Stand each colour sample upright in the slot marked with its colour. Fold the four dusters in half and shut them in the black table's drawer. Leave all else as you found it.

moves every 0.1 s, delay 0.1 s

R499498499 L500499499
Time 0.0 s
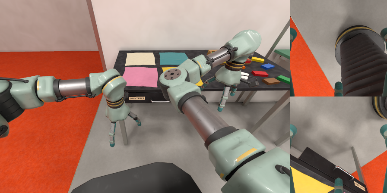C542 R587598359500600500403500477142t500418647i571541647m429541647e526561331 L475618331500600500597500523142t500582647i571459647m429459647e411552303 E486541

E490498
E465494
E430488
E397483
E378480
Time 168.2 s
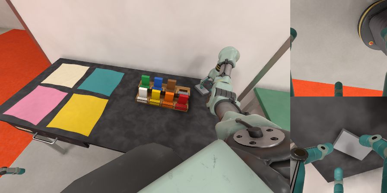C549 R607646395498600505460495591059t500481647i541524647m460523647e580600330 L376624262500600500588500548142t500582647i571459647m429459647e361551195 E472549

R499516497
R499516498
R500515498
R500514499
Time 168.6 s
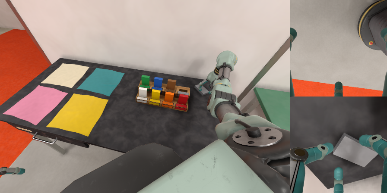C549 R607651395498600504460495591059t500481647i541524647m460523647e580602328 L376624262500600500588500548142t500582647i571459647m429459647e361551194 E472549

R500513499
R500512499
R500509498
R500506499
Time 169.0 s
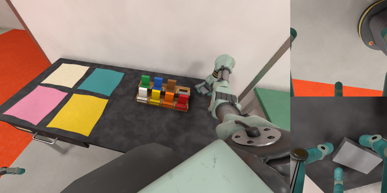C549 R607656395498600504460495591059t500481647i541524647m460523647e581602327 L376624262500600500588500548142t500582647i571459647m429459647e361551194 E472549

hold
R500500499
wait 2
Rt500509500i489493500m510494501
Ri490494501
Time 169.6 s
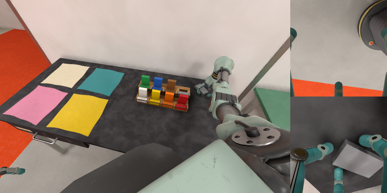C549 R607658395498600505460495591059t500481647i541524647m460523647e581602327 L376624262500600500588500548142t500582647i571459647m429459647e361551194 E472549

Ri490494501m510494501
Ri490494500m510494500
Ri489494499m511494499
Ri488494498m512494498
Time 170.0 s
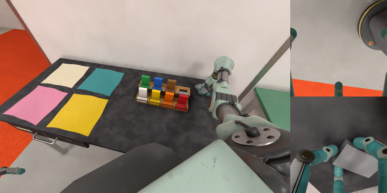C549 R607658395498600505460495591039t500490647i532518648m468518648e581602327 L376624262500600500588500548142t500582647i571459647m429459647e361551194 E472549

Ri489496498m511496498
Ri489498498
Rm511498498
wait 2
R500495498
R500490498
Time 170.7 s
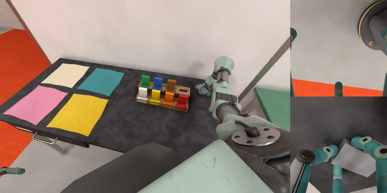C549 R607658395498600505460495591036t500490647i531515649m469515649e581602327 L376624262500600500588500548142t500582647i571459647m429459647e361551194 E472549

R500481498
R500471499
R499457499
R498447499500498498500
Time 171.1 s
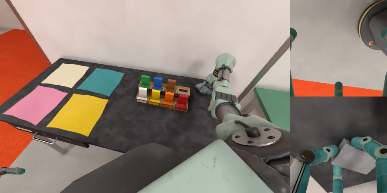C549 R607652395498600505460495591036t500490647i531515649m469515649e580602327 L376624262500600500588500548142t500582647i571459647m429459647e361551194 E472549

R494444498501493494500
R490450496501489489500
R486460495501486486500
R484470495501484484500
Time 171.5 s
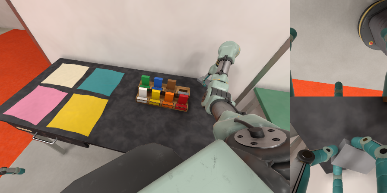C549 R605636395505600506453497588036t500490647i531515649m469515649e575601331 L376624262500600500588500548142t500582647i571459647m429459647e361551194 E472549

R484476495500483484500
R485478495500483483500
R485479495500483483500
R485479495501483483500e482513495
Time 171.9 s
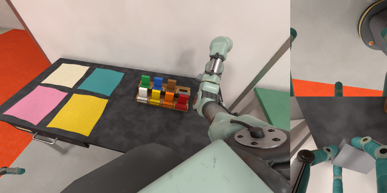C549 R600628393522597509437507578036t500490647i531515649m469515649e567604331 L376624262500600500588500548142t500582647i571459647m429459647e361551194 E472549

R484481495501483484500e482513494
R485482496501483484500e484513493
R485484495501483484500e488514490
R486487495501483483500e492516488
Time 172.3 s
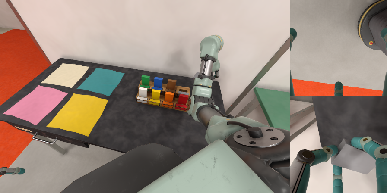C549 R596622393537591516426519564036t500490647i531515649m469515649e561609329 L376624262500600500588500548142t500582647i571459647m429459647e361551194 E472549

R485489495501483483500e495517486
R486491495501483483500e499517485
R485491495501483484500
R486491495501483484500
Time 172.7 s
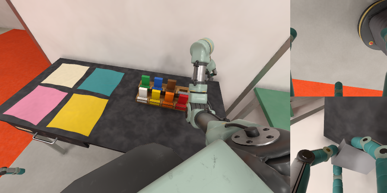C549 R591618392550583525420534550036t500490647i531515649m469515649e559615325 L376624262500600500588500548142t500582647i571459647m429459647e361551194 E472549

R486491495501483484500
R486492495501483484500
R486492495501483484500
R486492495501483483500
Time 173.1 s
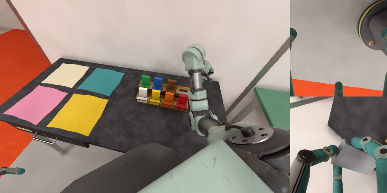C549 R587615391559572537419548534036t500490647i531515649m469515649e563619319 L376624262500600500588500548142t500582647i571459647m429459647e361551194 E472549

R487492495501483483500
R487492495500483483500
R487493495500483484500
R487494495501482484500
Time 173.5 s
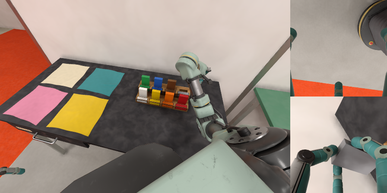C549 R582613390563560549425563520036t500490647i531515649m469515649e571621314 L376624262500600500588500548142t500582647i571459647m429459647e361551195 E472549

R486497495501482484500
R487499495501482484500
R487501495501483484500
R487502495501483484500e537482494
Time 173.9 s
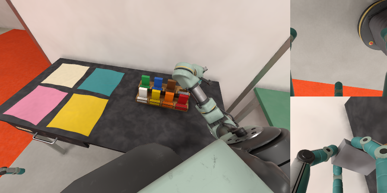C549 R577611389562548562436576506036t500490647i531515649m469515649e582620310 L376624262500600500588500548142t500582647i571459647m429459647e361551195 E472549

R487503495501483484500
R487503495501483483500
R488503495501483483500
R487503495501483484500
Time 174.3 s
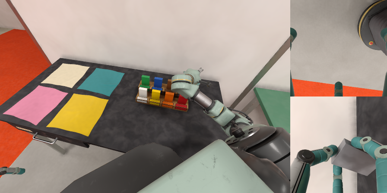C549 R573612388557535574451587496036t500490647i531515649m469515649e594614308 L376625262500600500588500548142t500582647i571459647m429459647e361551195 E472549

R488502495501483484500
R488502495500483484500
R488502495500483483500
R488504495500483484500
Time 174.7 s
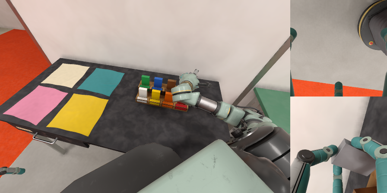C549 R568613387548525584469595489036t500490647i531515649m469515649e603606307 L376625262500600500588500548142t500582647i571459647m429459647e361551195 E472549

R488506495501483484500
R489508496501483485500
R490510496501485486500
R492510497501487488500
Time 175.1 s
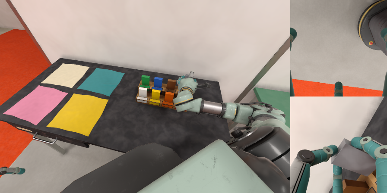C549 R564615386534517592490598486036t500490647i531515649m469515649e609599308 L376625263500600500588500548142t500582647i571459647m429459647e361551195 E472549

R494509497500491491500
R496506498500493494500
hold
hold
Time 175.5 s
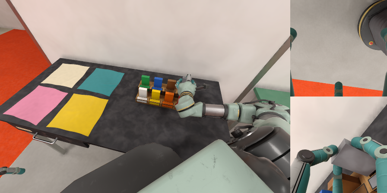C549 R561618385526513596501599486036t500490647i531515649m469515649e611595308 L376625263500600500588500548142t500582647i571459647m429459647e361551195 E472549

R500499499
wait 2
R500499499501500500500
R500500499502500499500
R500502499503499499500
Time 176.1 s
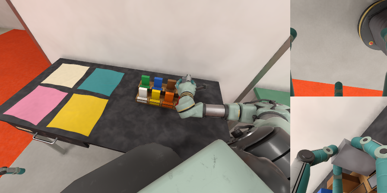C549 R561619385525513596502599486036t500490647i531515649m469515649e612594308 L376625263500600500588500548142t500582647i571459647m429459647e361551195 E472549

R500504499504499498500
R500504499
R500504499503499499500
R500502499503499499500
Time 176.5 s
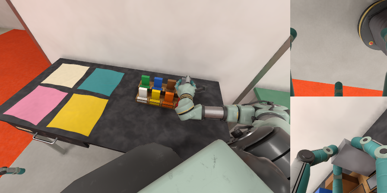C549 R561620385524509597504599490036t500490647i531515649m469515649e611596308 L376625263500600500588500548142t500582647i571459647m429459647e361551195 E472549

hold
R500500499
hold
hold
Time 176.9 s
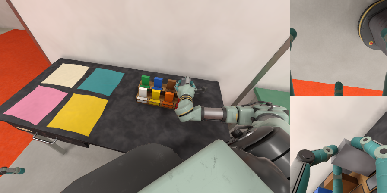C549 R561621385524507597505600492036t500490647i531515649m469515649e611596307 L376625263500600500588500548142t500582647i571459647m429459647e361551195 E472549

R501500499
R501501499
R501502499
R500503499
hold
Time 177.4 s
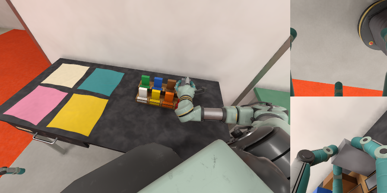C549 R561621385524507597505600492036t500490647i531515649m469515649e611597307 L376625263500600500588500548142t500582647i571459647m429459647e361551195 E472549

R500502500
R500501500
R500501500501500501500
R502502499501500502500
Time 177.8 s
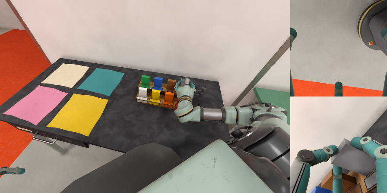C549 R561623386524507597505600492036t500490647i531515649m469515649e610597307 L376625263500600500588500548142t500582647i571459647m429459647e361551195 E472549

R503503498501500503500
R503503498
hold
hold
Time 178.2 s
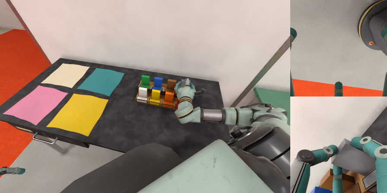C549 R561624385523506597502600493036t500490647i531515649m469515649e610598307 L376625263500600500588500548142t500582647i571459647m429459647e361551195 E472549

hold
hold
hold
hold
R501498500
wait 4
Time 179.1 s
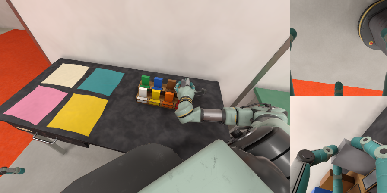C549 R561624386523506597502600493036t500490647i531515649m469515649e611598307 L376625263500600500588500548142t500582647i571459647m429459647e361551195 E472549

R502501498501500501500
R502503498501500502500
R503505498501500503500
R502506499
R502506499
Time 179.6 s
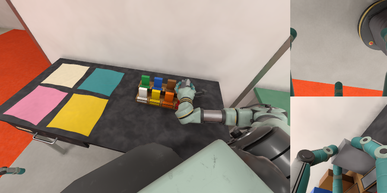C549 R562625385523506597500600494036t500490647i531515649m469515649e611598306 L376625263500600500588500548142t500582647i571459647m429459647e361551195 E472549

R501505499
hold
hold
hold
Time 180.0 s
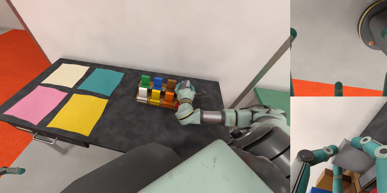C549 R562627385523506597499600494036t500490647i531515649m469515649e610599306 L376625263500600500588500548142t500582647i571459647m429459647e361551195 E472549

hold
Rt500491500i512507500m489506500
Rm488507500
Ri513507500m488507500
Ri507504499m494504499
Ri500501498m501501498
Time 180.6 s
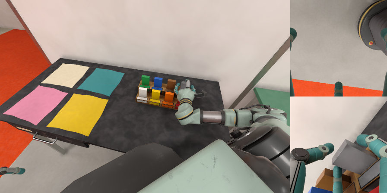C549 R562627385523506597499600494057t500482647i541521649m460521649e610599306 L376625263500600500588500548142t500582647i571459647m429459647e361551195 E472549

Ri497500498m504500498
hold
Ri498500499
hold
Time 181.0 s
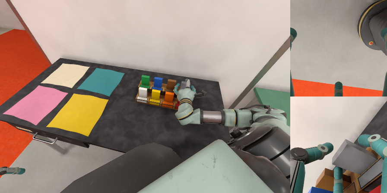C549 R562627385523506597499600494057t500481647i540522647m461522647e610599306 L376625263500600500588500548142t500582647i571459647m429459647e361551195 E472549

hold
R500498496
R499497493
R498495487
R496492482
R495488478
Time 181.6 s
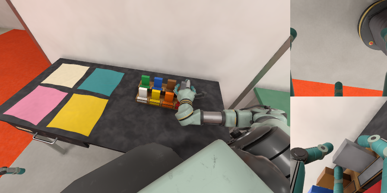C549 R562627384523506597499600494056t500481647i539522646m462522647e611599305 L376625263500600500588500548142t500582647i571459647m429459647e361551195 E472549

R495484476499500500500
R495478477495498500500e508489500
R496472480489496499500
R496469483483494498500
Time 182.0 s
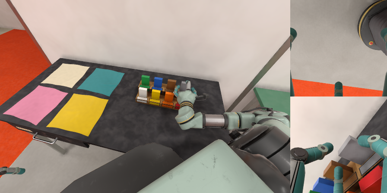C549 R560622377523508597499600492056t500481647i539522646m462522647e612599303 L376625263500600500588500548142t500582647i571459647m429459647e361551195 E472549

R494470486480492497500
R491474490478492497500
R489479494478491497500
R488483497477491497500
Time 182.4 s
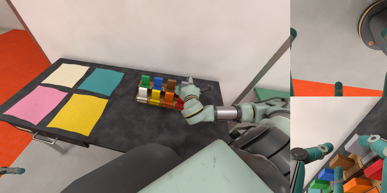C549 R558614372516527595503596472056t500481647i539522646m462522647e617587307 L376624263500600500588500548142t500582647i571459647m429459647e361551195 E472549

R488486499477491497500
R487487499477491497500
R487487499477491498500
R487487499477491498500
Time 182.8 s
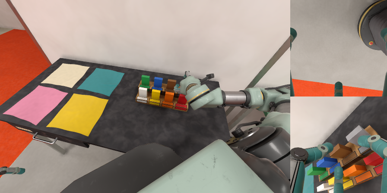C549 R553610372508550586510586450056t500481647i539522646m462522647e618577311 L376624263500600500588500548142t500582647i571459647m429459647e361551195 E472549

R486487499477492498500
R481489497477492497500
R474490494477491497500
R462493489477491498500
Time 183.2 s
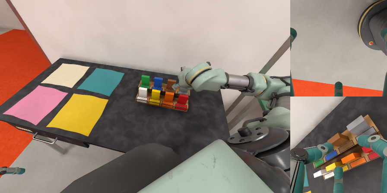C549 R548606371503570571518570431056t500481647i539522646m462522647e615573316 L376624263500600500588500548142t500582647i571459647m429459647e361551195 E472549

R452495485477491498500
R443496482477491497500
R439496480477490497500
R438496479477491497500
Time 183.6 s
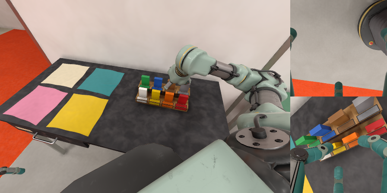C549 R534605367499586551527550417056t500481647i539522646m462522647e601577328 L376624263500600500588500548142t500582647i571459647m429459647e361551195 E472549

R438496478477491497500
R438496479477491497500
R439497479478491497500
R444497481479492498500
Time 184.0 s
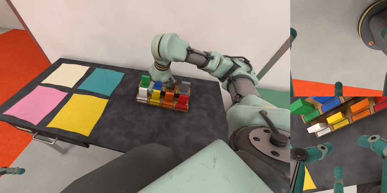C549 R514605360498596527537526411056t500481647i539522646m462522647e582572341 L376624262500600500588500548142t500582647i571459647m429459647e361551195 E472549

R451498483482493498500e449485516
R462498487486495499500e460485511
R472498490490496499500
R484498493494498500500
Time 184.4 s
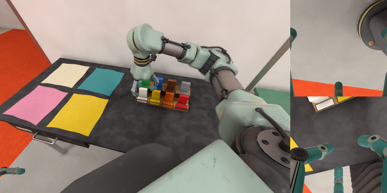C549 R497605354500600506545505411056t500481647i539522646m462522647e565566347 L376625262500600500588500548142t500582647i571459647m429459647e362551194 E472549

hold
hold
hold
hold
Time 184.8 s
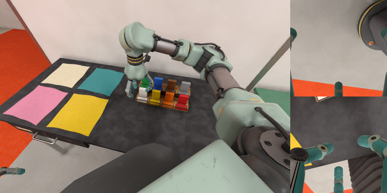C549 R493605352500600500547500412056t500481647i539522646m462522647e560565348 L376625262500600500588500548142t500582647i571459647m429459647e361551194 E472549

hold
hold
R502500500
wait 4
B499504497
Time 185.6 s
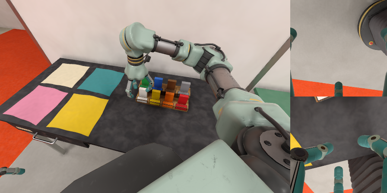C549 R493605352500600500547500412056t500481647i539522646m462522647e561565348 L376625262500600500588500548142t500582647i571459647m429459647e361551194 E472549

B497510492
B494518485
B492526479
B490534473
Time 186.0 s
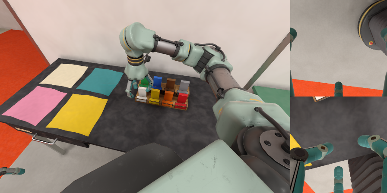C549 R493605352500600500547500412056t500481647i539522646m462522647e560565347 L376624262500600500588500548142t500582647i571459647m429459647e361551193 E472549

B488541468
B486547463
B485552458
B484557453
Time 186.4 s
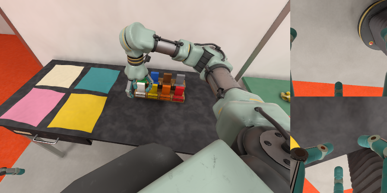C549 R493605352500600500547500412056t500481647i539522646m462522647e560565348 L376624262500600500588500548142t500582647i571459647m429459647e361551194 E472549

B483562450
B482566447
B482569445
B481571443
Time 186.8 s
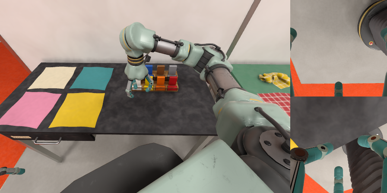C549 R493605352500600500547500412056t500481647i539522646m462522647e560565348 L376624262500600500588500548142t500582647i571459647m429459647e361551194 E472549

B481573442
B481573442
B481572443
B481569444
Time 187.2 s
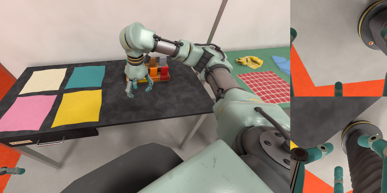C549 R493605352500600500547501412056t500481647i539522646m462522647e560565349 L376624263500600500588500548142t500582647i571459647m429459647e361551195 E472549

B482567446
B483564448
B483560452
B484555456
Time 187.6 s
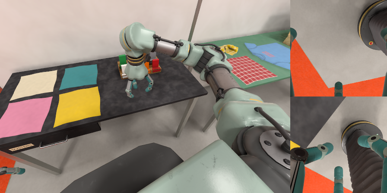C549 R493605352500600501547501412056t500481647i539522646m462522647e560565349 L376625263500600500588499548142t500582647i571459647m429459647e361551195 E472549

B486550460
B488544465
B489537470
B491529476
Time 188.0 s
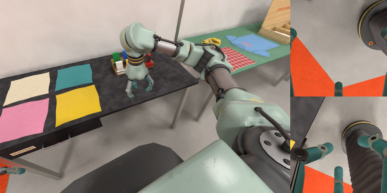C549 R493605353500600501547501412056t500481647i539522646m462522647e561566349 L376625263500600501588499548142t500582647i571459647m429459647e362551196 E472549

B493522482
B496514489
hold
hold
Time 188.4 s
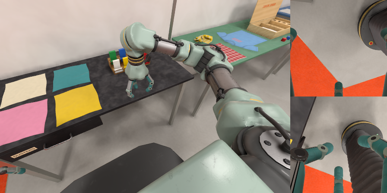C549 R493605353500600501547501412056t500481647i539522646m462522647e562566349 L377625263500600500588499548142t500582647i571459647m429459647e362551196 E472549

hold
hold
hold
hold
